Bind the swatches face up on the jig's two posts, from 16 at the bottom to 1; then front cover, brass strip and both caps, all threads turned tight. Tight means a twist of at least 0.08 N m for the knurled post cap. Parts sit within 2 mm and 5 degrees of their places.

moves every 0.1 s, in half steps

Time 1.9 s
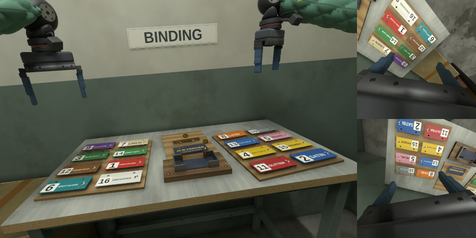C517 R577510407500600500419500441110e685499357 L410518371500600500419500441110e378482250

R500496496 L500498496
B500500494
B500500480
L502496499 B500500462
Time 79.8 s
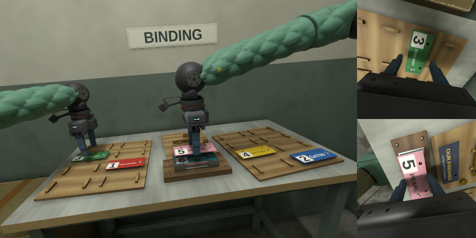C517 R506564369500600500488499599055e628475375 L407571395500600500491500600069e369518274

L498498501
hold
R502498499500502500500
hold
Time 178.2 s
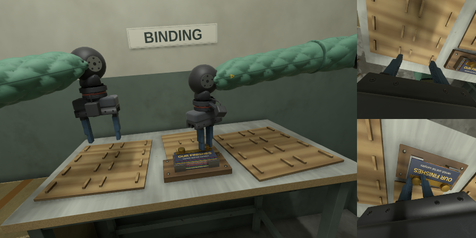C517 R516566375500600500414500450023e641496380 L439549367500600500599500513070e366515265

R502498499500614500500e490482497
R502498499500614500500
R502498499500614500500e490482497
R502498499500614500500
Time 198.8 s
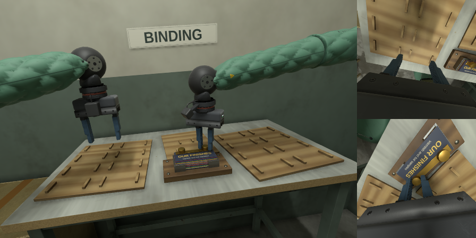C517 R515567375500600500417500555023e640491379 L439549367500600500599500513070e366515265

R502498499500610500500e490482497
R501496497500612500500
R501496497500614500500e488478496
R502498499500612500500
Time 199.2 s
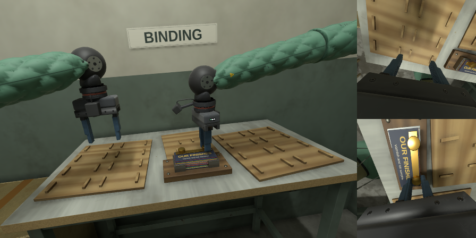C517 R515567375500600499484501599023e639486377 L439549367500600500599500513070e366515265

R502498499500614500500e487478494
R502498499500612500500
R502498499502612499500e485476495
R502498499502612499500
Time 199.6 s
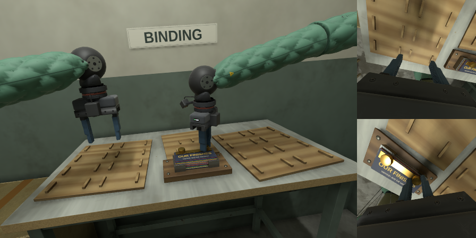C517 R515567375500600500562500579023e638480375 L439549367500600500599500513070e366515265

R502498499500612500500e484474493
R502498499500612500500
R502498499500614500500e481470490
R502498499500614500500
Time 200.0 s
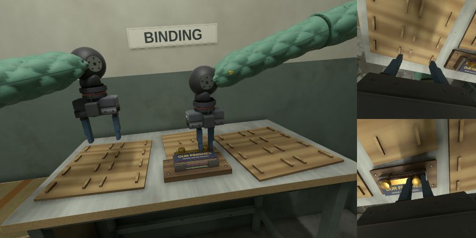C517 R515567375500600500600500508023e636474372 L439550367500600500599500513070e366515265

R501498497502612499500
R501496497502610499500e477468490
R501496497500600500500
R502496499500584500500
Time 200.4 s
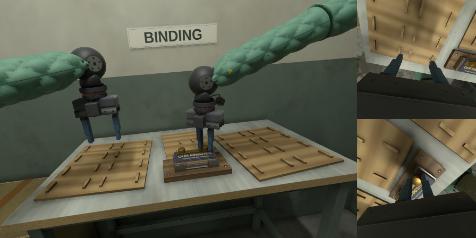C517 R516567375500600500578500437023e634466369 L439549367500600500599500513070e366515265

R502496499500566500500e481482495
R502496499501544502500
R502496499501524502500
R502498499500508500500
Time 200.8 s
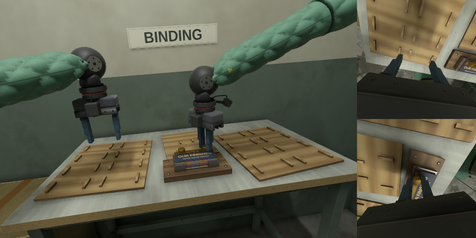C517 R516567375500600500558500418022e632462367 L439549366500600500599500513070e366515265

hold
hold
R501496497500516500500
R501496497500528500500
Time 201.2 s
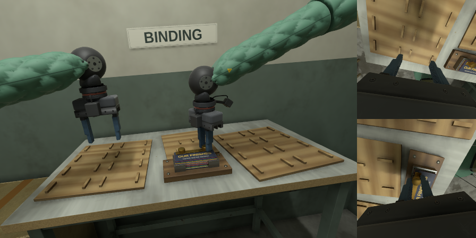C517 R516567375500600500552500414022e632462367 L439550367500600500599500513070e366515265

R502496499500522500500
hold
R502498499
hold
R502498499501504502500
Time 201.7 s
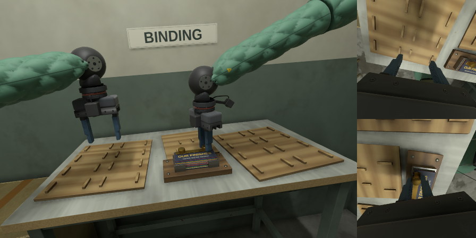C517 R516567375500600500546500411022e631461367 L439549366500600500599500513070e366515265

R502498499501518502500
R502496499500528500500
R502496499500522500500
R502496499500510500500
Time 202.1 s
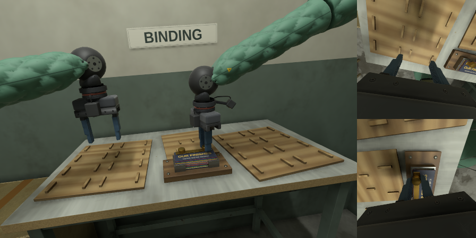C517 R516567375500600500534500406022e631460366 L438550367500600500599500513070e366515265

hold
hold
R502498499502502499513
hold
hold
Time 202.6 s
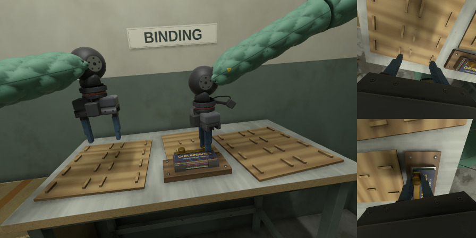C517 R516567375501600500533500406022e630459366 L439549366500600500599500513070e366515265

hold
hold
hold
hold
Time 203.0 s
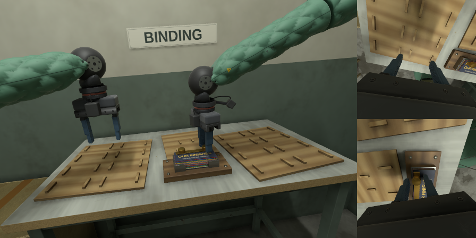C517 R516567375501600500533500406035e630459366 L438550367500600500599500513070e366515265

hold
R501488497
R502476499
R515468500500500500534
R538466502498498501500e537500490
